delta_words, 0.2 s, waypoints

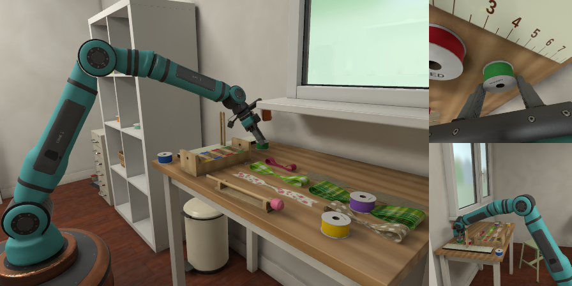R 196 317 1198, 53 84 -12, 21 0 98, 57. Base. Camera 354, -1 26 97, 100 4 0

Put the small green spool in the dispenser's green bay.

R up 8 close 2 B500500500
